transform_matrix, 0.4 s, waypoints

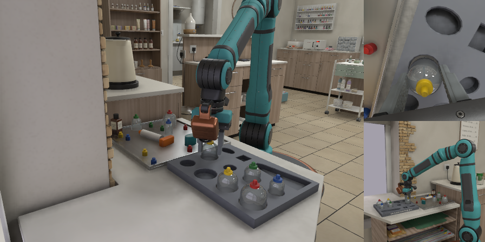R 516 349 769, 0 0 -100, -74 67 0, 48. Camera 903 1016 1096, -38 -87 -30, -92 40 2
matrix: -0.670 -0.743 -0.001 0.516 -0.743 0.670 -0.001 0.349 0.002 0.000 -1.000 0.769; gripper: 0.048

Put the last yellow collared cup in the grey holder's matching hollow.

matrix: -0.669 -0.743 0.006 0.516 -0.743 0.669 -0.001 0.349 -0.004 -0.005 -1.000 0.761; gripper: 0.039
